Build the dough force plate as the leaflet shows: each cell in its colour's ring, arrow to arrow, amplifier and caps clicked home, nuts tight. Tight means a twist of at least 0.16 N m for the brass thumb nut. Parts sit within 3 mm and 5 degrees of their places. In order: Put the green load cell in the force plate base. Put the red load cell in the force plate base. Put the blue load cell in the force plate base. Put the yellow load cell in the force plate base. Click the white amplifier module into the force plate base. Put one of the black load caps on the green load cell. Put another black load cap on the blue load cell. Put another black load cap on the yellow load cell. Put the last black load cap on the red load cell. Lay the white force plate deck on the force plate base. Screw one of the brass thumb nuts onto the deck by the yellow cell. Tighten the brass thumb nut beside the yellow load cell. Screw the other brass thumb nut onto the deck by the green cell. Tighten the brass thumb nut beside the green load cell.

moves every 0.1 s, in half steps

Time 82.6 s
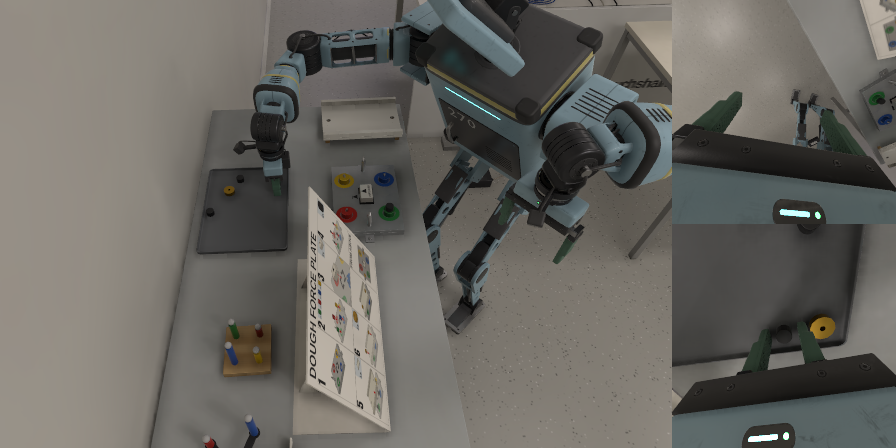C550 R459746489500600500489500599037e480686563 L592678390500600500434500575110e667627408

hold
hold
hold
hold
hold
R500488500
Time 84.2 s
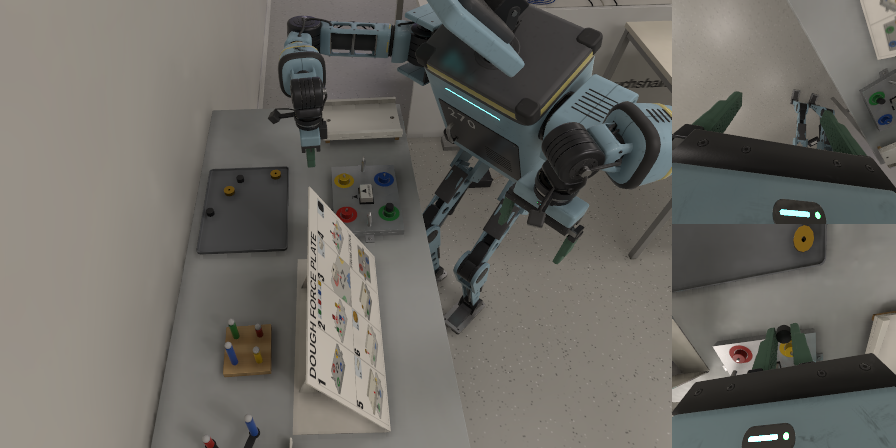C550 R487722491500600500489500599020e480676567 L592678390500600500434500575110e667627408

R607502505e501494486
R605500505
R605502507
R607506507
R605506505
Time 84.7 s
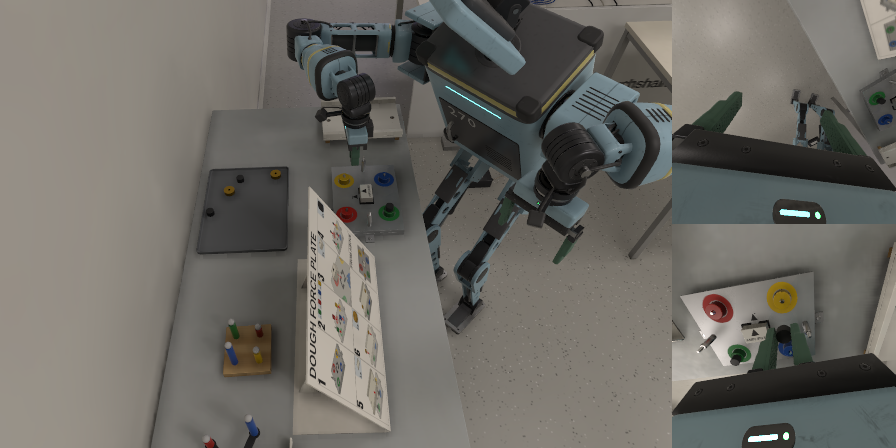C550 R516723492500600500489500599020e480675560 L592678390500600500434500575110e667626408

R595518504
R579532505e504510454
R554536504e503512466
R526528502e502512482
R508516500
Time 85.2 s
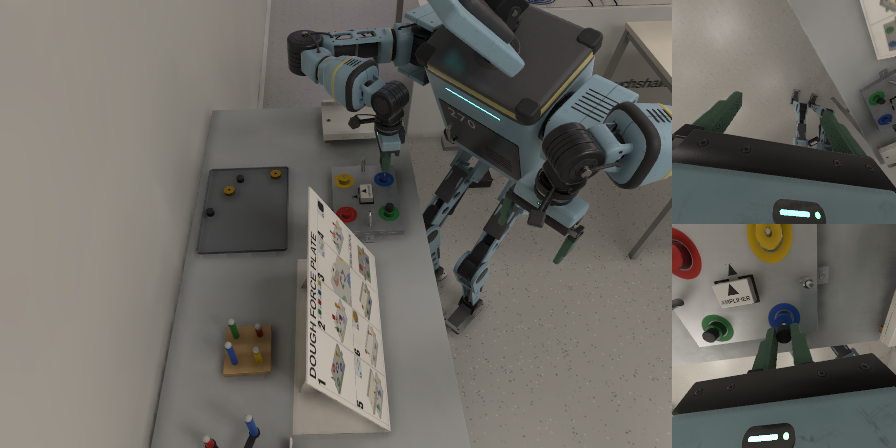C550 R534730493500600500489500599020e481678549 L593678390500600500434500575110e667627408

R502508500
R500502500
hold
hold
hold
R500516500
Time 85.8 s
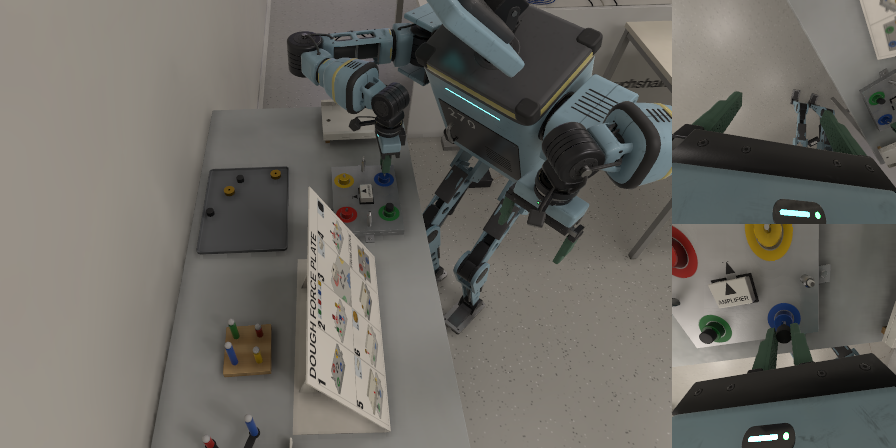C550 R534731493500600500489500599020e481678549 L592678390500600500434500575110e667627408

R500530500
R500528500
R500518500
R502514500
R500514500
